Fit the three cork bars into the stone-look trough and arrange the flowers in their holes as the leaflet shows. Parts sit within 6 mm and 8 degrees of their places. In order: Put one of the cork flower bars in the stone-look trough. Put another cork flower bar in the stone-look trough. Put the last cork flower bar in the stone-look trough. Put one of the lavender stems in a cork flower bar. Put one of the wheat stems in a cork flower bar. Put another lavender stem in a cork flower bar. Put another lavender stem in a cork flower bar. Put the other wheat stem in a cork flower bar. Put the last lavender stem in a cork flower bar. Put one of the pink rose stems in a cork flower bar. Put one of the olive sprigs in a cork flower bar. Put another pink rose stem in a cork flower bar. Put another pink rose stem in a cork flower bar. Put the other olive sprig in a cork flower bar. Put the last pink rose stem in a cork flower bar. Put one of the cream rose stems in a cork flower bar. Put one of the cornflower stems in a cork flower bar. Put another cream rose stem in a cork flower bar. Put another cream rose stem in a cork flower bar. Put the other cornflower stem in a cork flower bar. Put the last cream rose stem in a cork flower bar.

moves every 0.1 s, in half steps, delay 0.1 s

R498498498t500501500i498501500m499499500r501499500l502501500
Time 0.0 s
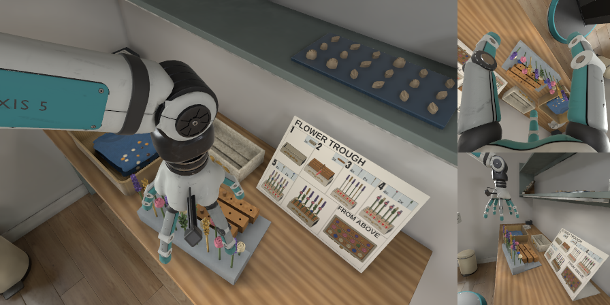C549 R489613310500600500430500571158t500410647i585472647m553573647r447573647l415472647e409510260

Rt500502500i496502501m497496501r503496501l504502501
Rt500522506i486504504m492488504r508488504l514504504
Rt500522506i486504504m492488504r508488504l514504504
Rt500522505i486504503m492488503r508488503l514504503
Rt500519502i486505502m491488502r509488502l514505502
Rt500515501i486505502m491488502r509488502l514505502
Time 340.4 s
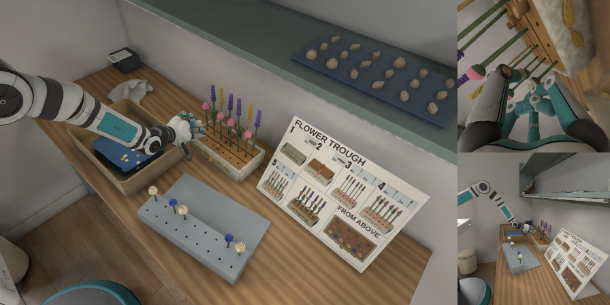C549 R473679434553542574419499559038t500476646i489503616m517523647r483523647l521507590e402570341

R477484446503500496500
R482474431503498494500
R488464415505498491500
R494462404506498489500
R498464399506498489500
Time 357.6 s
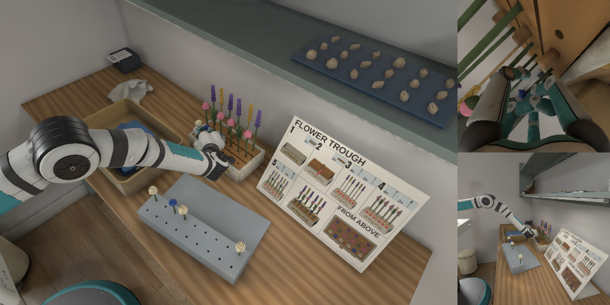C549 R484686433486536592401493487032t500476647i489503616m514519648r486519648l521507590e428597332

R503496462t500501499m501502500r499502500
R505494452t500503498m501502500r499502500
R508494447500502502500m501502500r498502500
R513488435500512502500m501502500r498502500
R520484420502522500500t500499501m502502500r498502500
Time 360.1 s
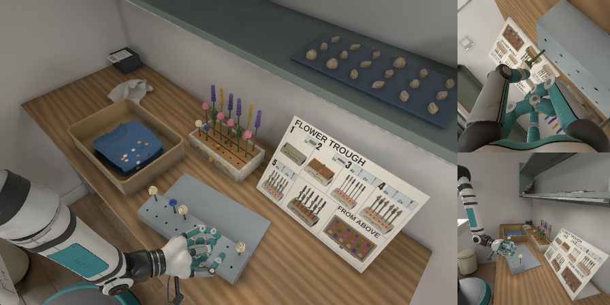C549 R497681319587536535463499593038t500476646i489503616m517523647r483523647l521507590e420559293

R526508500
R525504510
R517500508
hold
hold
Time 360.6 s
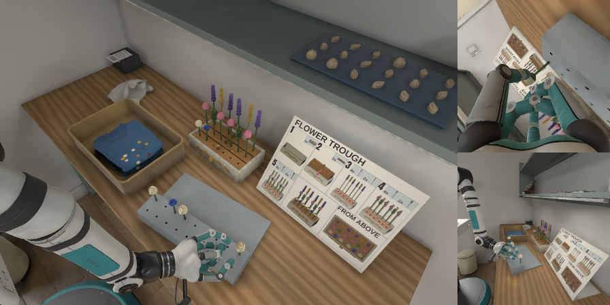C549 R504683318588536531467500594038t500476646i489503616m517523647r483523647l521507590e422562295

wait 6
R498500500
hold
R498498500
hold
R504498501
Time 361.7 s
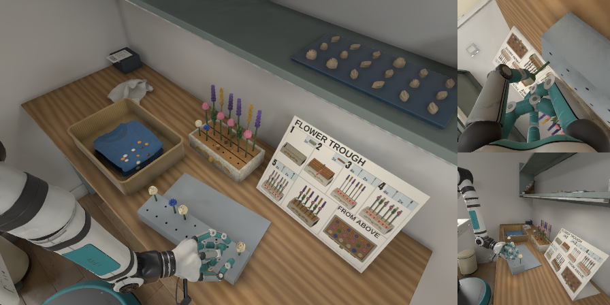C549 R504683318588536531467500594038t500476646i489503616m517523647r483523647l521507590e423562295

R516498504
R521498507498500500500
R523496507
R521496507
R519496507
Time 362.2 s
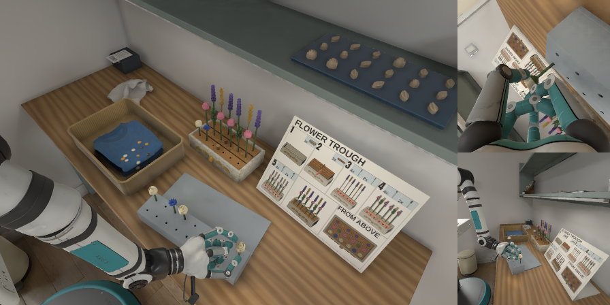C549 R509683320588536531467501594038t500476646i489503616m517523647r483523647l521507590e423563296

R516498504
R510498503
R506498501
hold
hold
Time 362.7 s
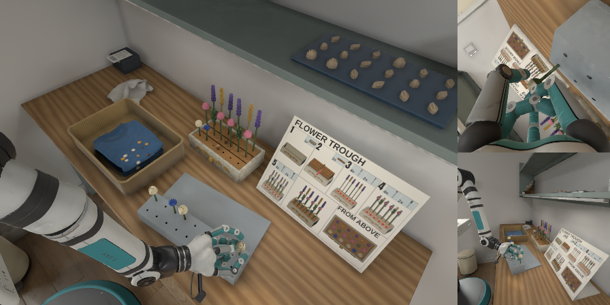C549 R512683321588536531467501594038t500476646i489503616m517523647r483523647l521507590e424564296

hold
Rt500504500m498498500r501498500
R498498500m497496499r503496499
Rt500505500m497496499
Rt500505500m497496499r503496499
Rt500505500m497496499r503496499
Rt500505499m497496498r503496498
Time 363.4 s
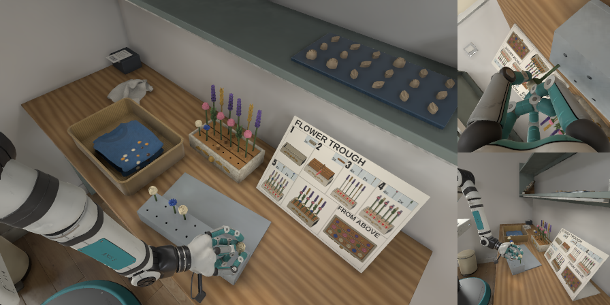C549 R512683321588536531467501594028t500482647i489503616m514519646r486520646l521507590e424564296

Rt500505499m496495497r503495497
Rt500505499
Rr503496498
Rt500505499
Rt500505499
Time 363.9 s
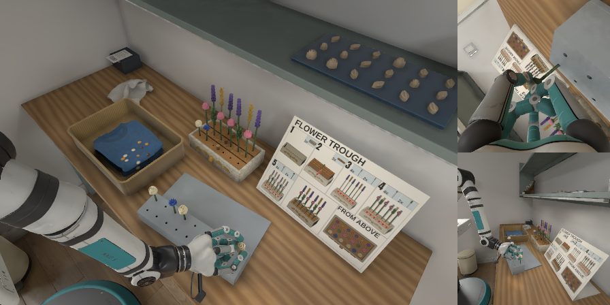C549 R512683321588536531467501594025t500483648i489503616m513517645r487518645l521507590e424564296

Rt500506498
hold
R498496500
R498490500
R498476500
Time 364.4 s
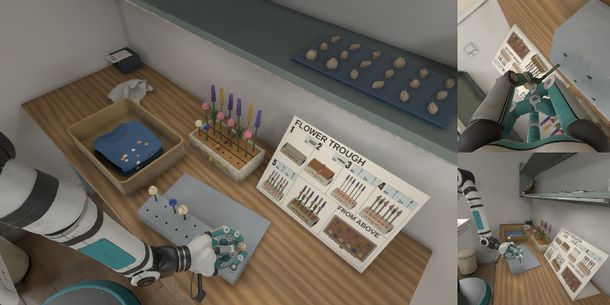C549 R512683321588536531467501594025t500484649i489503616m513517645r487518645l521507590e423564296

R498462500
R498454500
R498450500
R498450502
R497450508500498500500
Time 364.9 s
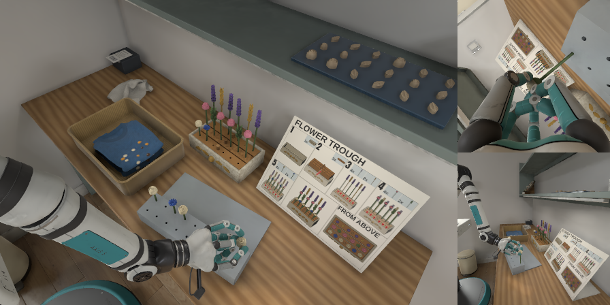C549 R512672321588536531467501594025t500484649i489503616m513517645r487518645l521507590e415555295

R494448529500492498500
R490446553500488498500
R487452575498486498500
R483460591498484498500
R480468598500482500500
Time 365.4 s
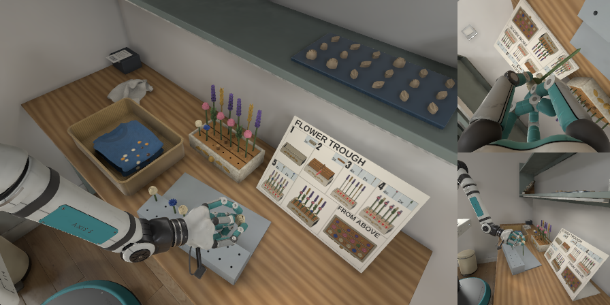C549 R510658336585535539458502591025t500484649i489503616m513517645r487518645l521507590e406548299

R480472598500480500500
R480476598500480498500
R478480600500480500500
R478484600500480500500
R478488600502482500500
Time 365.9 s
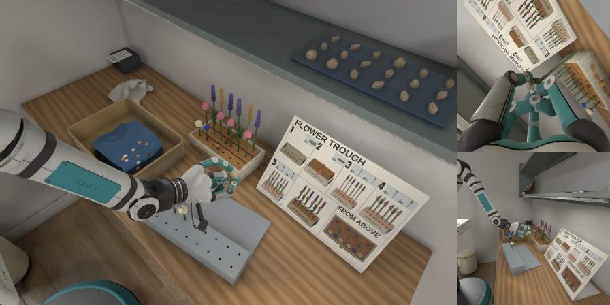C549 R505653361578535552444502583025t500484649i489503616m513517645r487518645l521507590e402547305

R478492600502482500500
R478492600500480500500
R478494600500480500500
R476498600500482500500
R476502600500482498500
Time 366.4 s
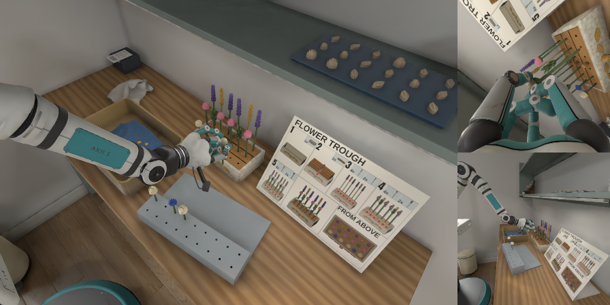C549 R499651391567535565430502572025t500484649i489503616m513517645r487518645l521507590e402550314

R476506600500480498500
R476512598500480500500
R475520589502484500500
R480528572502486500500
R485534548500490500500
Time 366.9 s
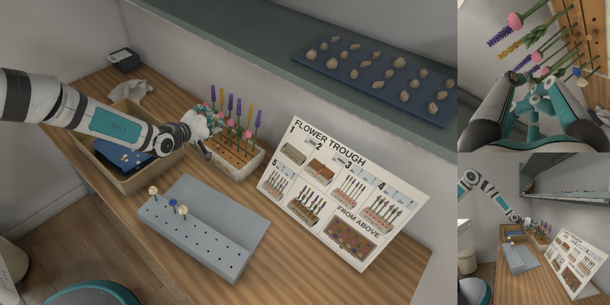C549 R492655421555535576418502558025t500484649i489503616m513518645r487518645l521507590e405560328

R493534521500494500500
R497532504
R501530496
R501526496
R500516498
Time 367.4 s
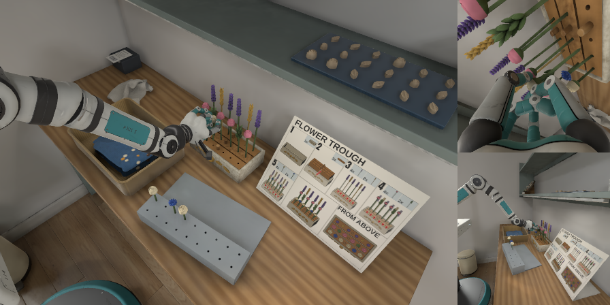C549 R490665426552535578416503554025t500484649i489503616m513517645r487518645l521507590e408566332

hold
hold
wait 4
R501496496
hold
hold
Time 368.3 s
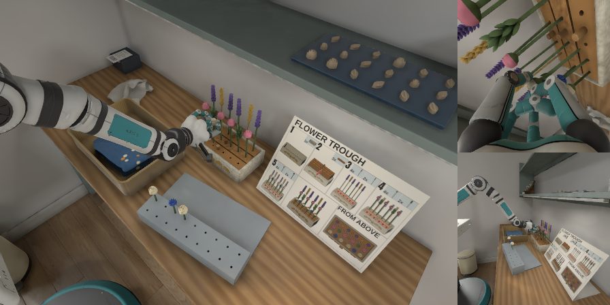C549 R490666426552535578416503554025t500484649i489503616m513517645r487518645l521507590e409567332

hold
R499504496
R499508494
R499508494
R501506496
R500504498
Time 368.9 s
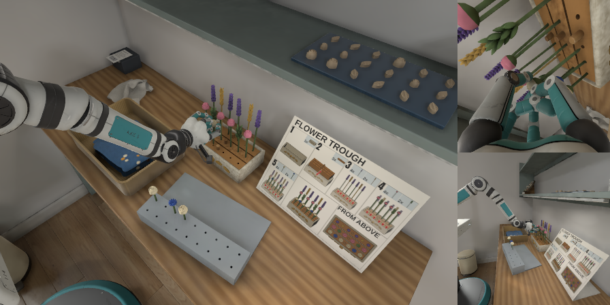C549 R490668425552535578416503554025t500484649i489503616m513517645r487518645l521507590e409567332

R500504498
R498504498
R498504498
hold
hold
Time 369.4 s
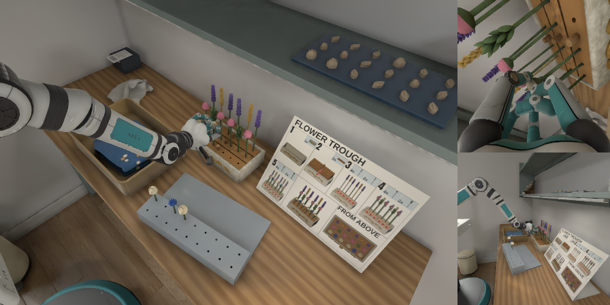C549 R490670425552535578416502554025t500484649i489503616m513517645r487518645l521507590e410569333

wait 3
R500502500
R498506500500500498500
R496512499
R496514497500500498500
R498518498
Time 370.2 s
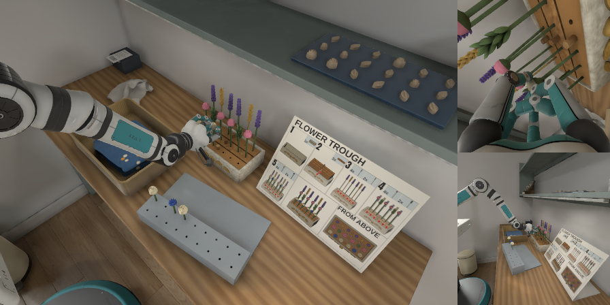C549 R490672426552534578416503554025t500484649i489503616m513517645r487518645l521507590e411571334

R498520498
R500522498
R500518498
R498514498
R498512498
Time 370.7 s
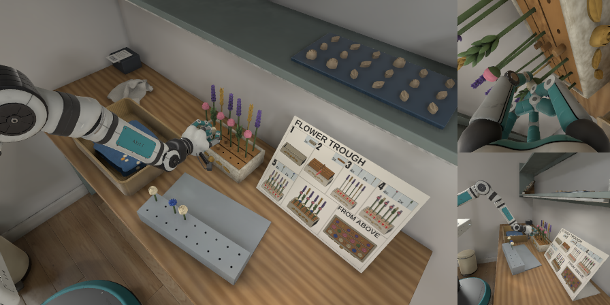C549 R490678426552534578416504554025t500484649i489503616m513517645r487518646l521507590e413574336

R500506498
R500502498
hold
hold
hold
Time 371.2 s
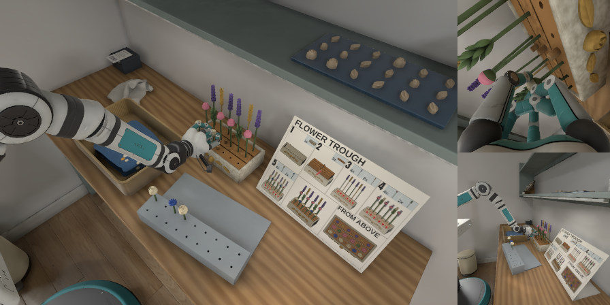C549 R490680426552534578416504554025t500484649i489503616m513517645r487518646l521507590e413575336

Rt500496500m502502500r498502500
hold
Rt500496500
Rt500495500m501502500r499502500
Rt500495500m502503500r498503500
Rt500495500m502504501r498503501
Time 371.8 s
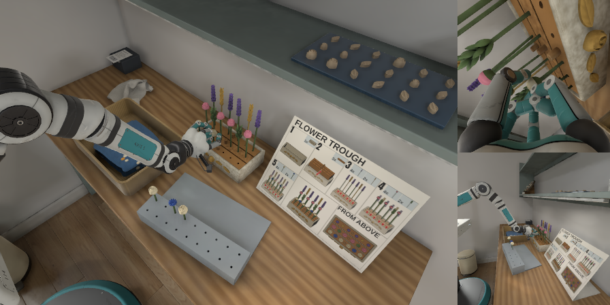C549 R490680426552534578416504554034t500476649i489503616m516520645r485521645l521507590e413575336

Rt500495500m501503501
Rt500498499
Rt500500499
Rt500502498
Rt500502498
Rt500502499
R499498494
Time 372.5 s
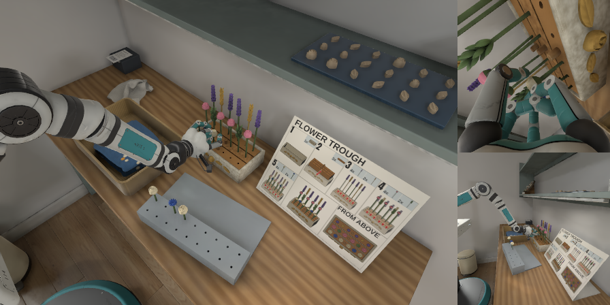C549 R490680426552534578416504554039t500475647i489503616m516523646r483523646l521507590e413575336

R490498482
R480496469
R475494460
R472494456500502498500
R463490446496508497500
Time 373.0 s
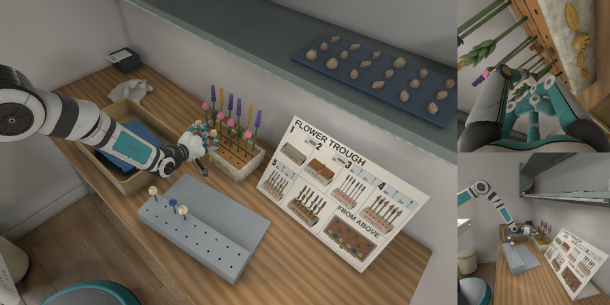C549 R485679419552534578416504555038t500476647i489503616m516523646r483523646l521507590e411571334

R454484439492514497500
R448478440490520497500
R446478442490524499500
R447480446490524499500
R450482452490524499500
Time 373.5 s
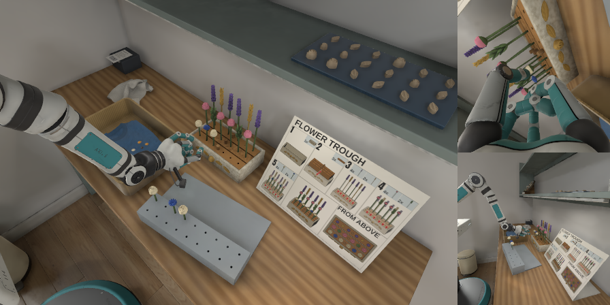C549 R472675403565538565427510567038t500476647i489503616m516523646r483523646l521507590e399558330

R454486457492526501500
R453488459494526501500
R453488461496526501500
R453490463497528504500
R452494465499528506500
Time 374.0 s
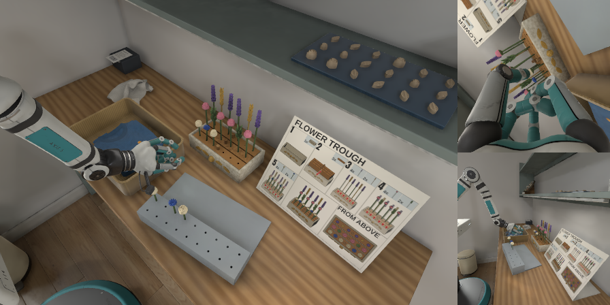C549 R461672392577542548443514581038t500476647i489503616m516523646r483523646l521507590e389552330

R452496467501528506500
R452498467501530504500
R450502467503532505500
R450504469505532507500
R452506469505532507500
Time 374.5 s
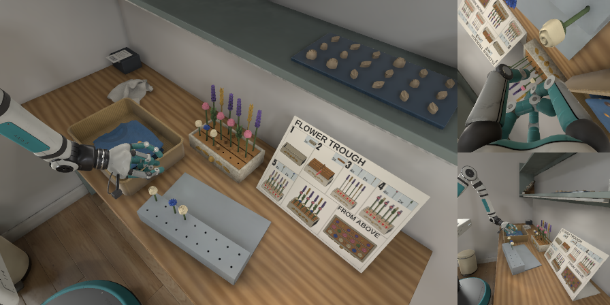C549 R447672382585546525467511594038t500476647i489503616m516523646r483523646l521507590e378549332

R454508467505534507500
R454514469507536507500
R456518469507536509500
R462522470507536509500
R471524474507532509500
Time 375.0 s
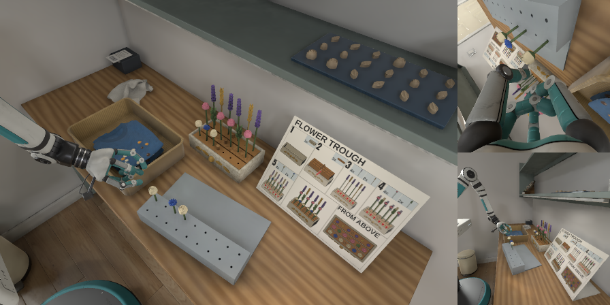C549 R434675374586551500498504600038t500476647i489503616m516523646r483523646l521507590e370549335

R485524478507526509500
R503522482505516507500
R520518489501508504500
R527510492
R530504490
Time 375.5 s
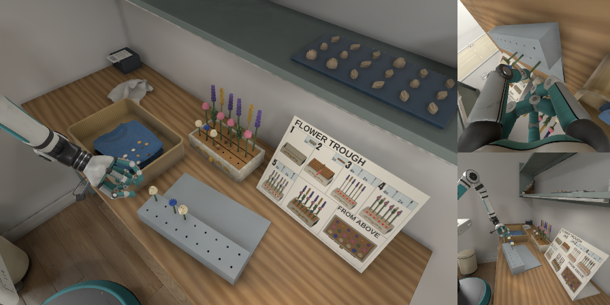C549 R433682368581557485518500598038t500476647i489503616m516523646r483523646l521507590e372553339

R519502493
hold
hold
hold
hold
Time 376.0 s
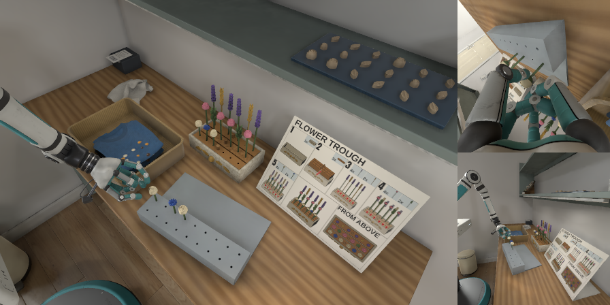C549 R436683368581557485518500598038t500476647i489503616m516523646r483523646l521507590e374553340

R511496495
R523496493
R527496492502500500500
R525498493
R523498493
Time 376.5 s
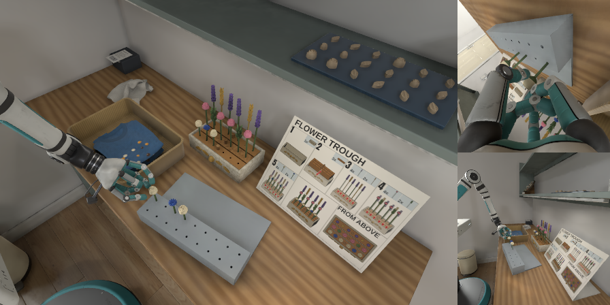C549 R441683367581557485518500598038t500476647i489503616m516523646r483523646l521507590e377553338

R519498495
R515498494
R511498495
hold
hold
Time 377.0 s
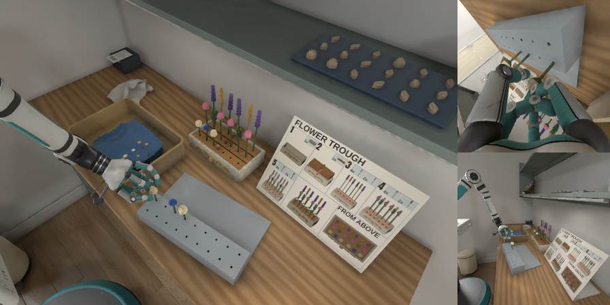C549 R445683366581557485518500598038t500476647i489503616m516523646r483523646l521507590e379553338

hold
Rt500504500m499498500r501498500
Rm498497500r502497500
Rt500505500r502497499
Rt500505500m498497499r503496499
Rt500505500m497496499r503496499
Rt500505500
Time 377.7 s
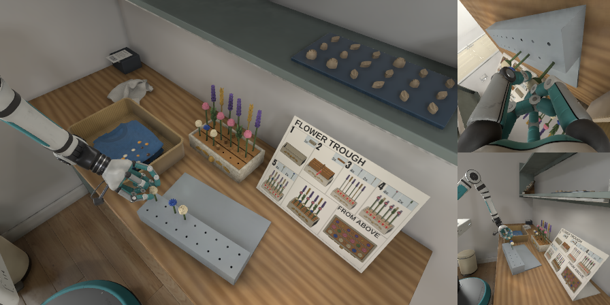C549 R445683366581557485518500598028t500482647i489503616m514520646r486519646l521507590e379553338

Rt500505499m497496499r503496499
Rt500505499m497496498r503496498
Rt500505499
Rt500505499
Rt500506498
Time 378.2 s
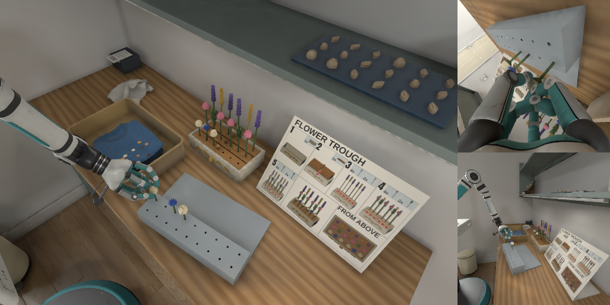C549 R445683366581557485518500598025t500483649i489503616m513518646r487518646l521507590e379553338

Rt500507498
hold
R501496494
R499492492
R499478494
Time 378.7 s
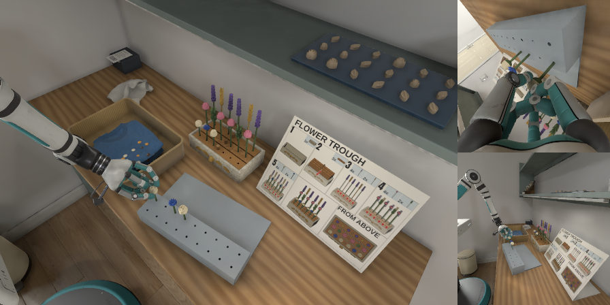C549 R445682365581557485518500598024t500484650i489503616m514518646r488518646l521507590e379552337

R501462496
R500452498
R500450498
R502452498500498500500
R506454501500496500500
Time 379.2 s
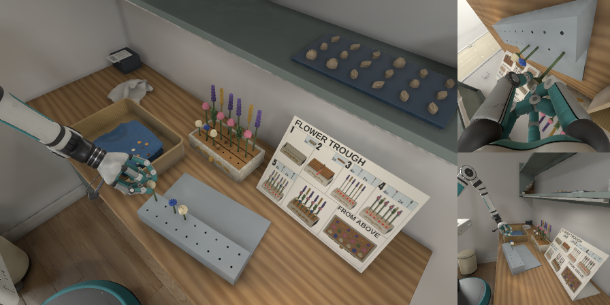C549 R445673365581557486518500598024t500484650i489503616m514518646r488518646l521507590e376547330

R518458513502488500500
R531462525504478499500
R542466534504470499500
R549470539504464499500
R551476542504464499500
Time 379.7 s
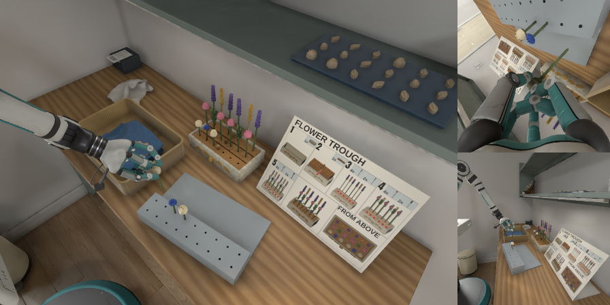C549 R453661373582557503499497600024t500484650i489503616m513518646r487518646l521507590e375541319

R548480543504464499500
R545482541504466499500
R543484536505468497500
R540486534504470499500
R538488534504472499500
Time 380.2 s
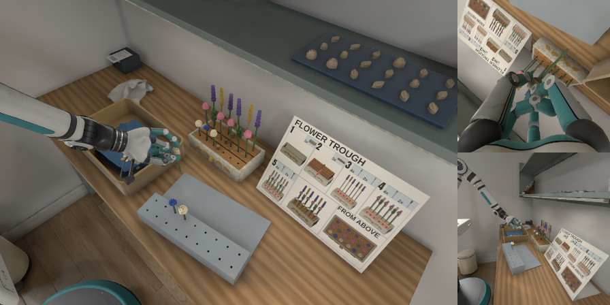C549 R466656385578555530467495594024t500484650i489503616m513518646r487518646l521507590e380541316

R534490529502474498500
R533490527502476498500
R533490527502478498500
R531492525500480498500
R529492524500482498500
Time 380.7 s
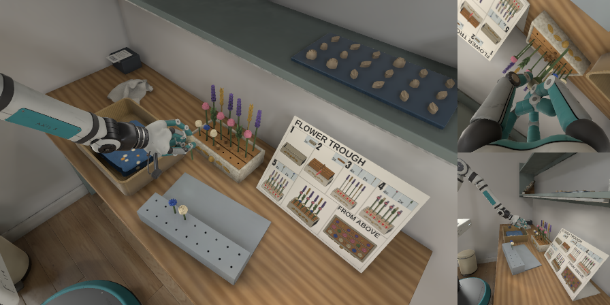C549 R474654394570554547448494585024t500484650i489503616m513518646r487518646l521507590e385543316

R527494522500482498500
R527494522500482498500
R527494520500482498500
R525494520500484498500
R525496520500484498500
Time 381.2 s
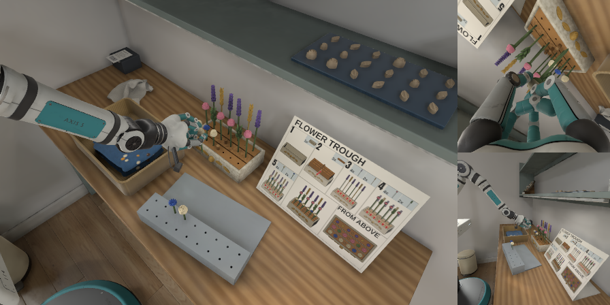C549 R483653402561553559433495574024t500484650i489503616m513518646r487518646l521507590e393547317

R525498520498484500500
R526498518498486500500
R524498518500486498500
R524498518500486498500
R524500518498486500500
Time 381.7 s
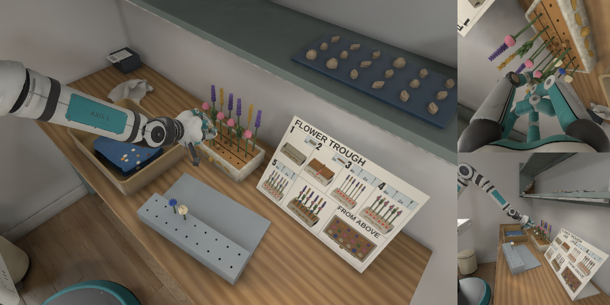C549 R489653407554553565424496565024t500484650i489503616m513518646r487518646l521507590e398550319

R524500518498486500500
R524502518498486500500
R524504518498484500500
R524506518500484500500
R522512517500486502500
